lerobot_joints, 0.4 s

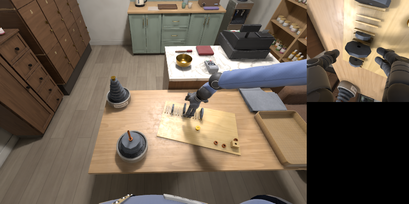R joints 87 47 -123 105 -36 -19 -36, 767 -248 910, 32 19 -93, -95 10 -31, 107, tips 0 -65 177, 15 64 178, -15 64 178. Torso joints 915. Base. Head 0 50. Camera 134 -8 1726, 64 0 -77, 0 -100 0
{"j1.pos": 87.3, "j2.pos": 47.2, "j3.pos": -122.6, "j4.pos": 104.9, "j5.pos": -35.7, "j6.pos": -18.6, "j7.pos": -36.3, "grip.pos": 70, "thumb_x.pos": 0.0, "thumb_y.pos": -65.1, "thumb_z.pos": 176.5, "index_x.pos": 15.2, "index_y.pos": 63.9, "index_z.pos": 178.4, "middle_x.pos": -15.2, "middle_y.pos": 64.0, "middle_z.pos": 178.1, "t1.pos": 915.1, "forward.pos": 0.0, "left.pos": 0.0, "turn_left.pos": 0.0, "pan.pos": 0.1, "tilt.pos": 49.9}

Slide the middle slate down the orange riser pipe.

{"j1.pos": 84.5, "j2.pos": 45.5, "j3.pos": -123.8, "j4.pos": 100.9, "j5.pos": -32.0, "j6.pos": -18.1, "j7.pos": -38.4, "grip.pos": 70, "thumb_x.pos": 0.0, "thumb_y.pos": -65.1, "thumb_z.pos": 176.5, "index_x.pos": 15.2, "index_y.pos": 64.2, "index_z.pos": 178.4, "middle_x.pos": -15.2, "middle_y.pos": 64.5, "middle_z.pos": 178.6, "t1.pos": 915.1, "forward.pos": 0.1, "left.pos": -0.1, "turn_left.pos": 0.0, "pan.pos": 0.1, "tilt.pos": 49.9}
